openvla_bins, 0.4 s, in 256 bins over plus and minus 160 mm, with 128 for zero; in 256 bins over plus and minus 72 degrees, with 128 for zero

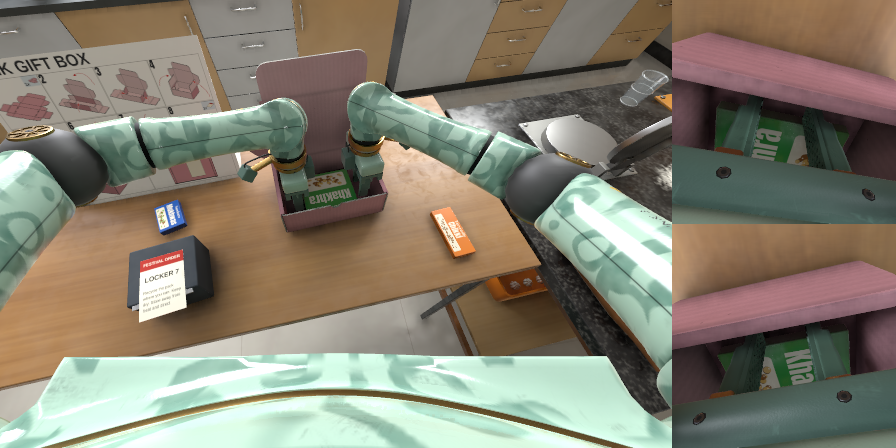R 58 -96 633, 0 50 86, 27 83 -48, 36. L -91 -61 617, -1 50 87, -26 -84 48, 36. Base. Head 0 60. Camera 1336, 0 -50 -87

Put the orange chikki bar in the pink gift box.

143 106 75 128 134 139 170 126 107 90 128 128 128 83 128 128 128 128 128
